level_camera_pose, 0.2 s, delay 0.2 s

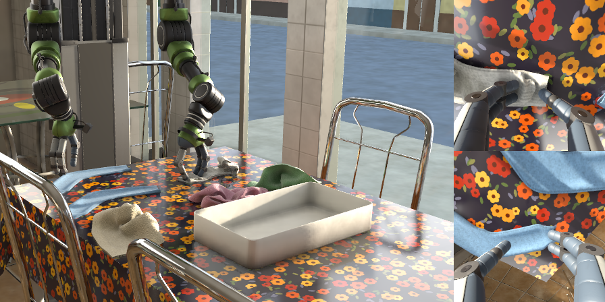R -446 541 1811, 1 100 -2, -24 -2 -97, 59, tips 0 -39 145, 12 38 147, -12 38 147. L -97 592 1912, 1 100 1, -71 1 -70, 31, tips 0 23 145, 12 -25 146, -12 -26 146. Base. Camera 1391, 0 26 97, 100 -2 0
R389635703501600498476498403059t500500500i500500500m500500500 L476648728501600501429501430031t500500500i500500500m500500500 B500500500

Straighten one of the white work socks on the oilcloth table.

Rm500500501 L477648729501600500429501430019t500493500i500506500m500507500
